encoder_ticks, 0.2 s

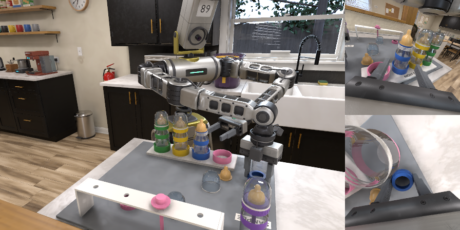R joints 86 3 -92 36 -90 85 -80, 600 -79 31, 0 0 -100, 92 39 0, 55. L joints 84 34 -115 112 -104 -14 -3, 384 -83 92, 14 -98 -17, -99 -14 -1, 68. Torso joints 455. Base. Camera 1025 -578 450, -85 42 -33, 45 90 -2
3021,2082,999,2452,1019,3014,1136,55,2999,2438,737,3324,866,1884,2011,68,455,0,0,2048

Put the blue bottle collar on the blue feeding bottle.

3069,2149,1012,2586,1032,3060,1116,47,2930,2373,815,3271,940,1942,1927,68,456,0,0,2048
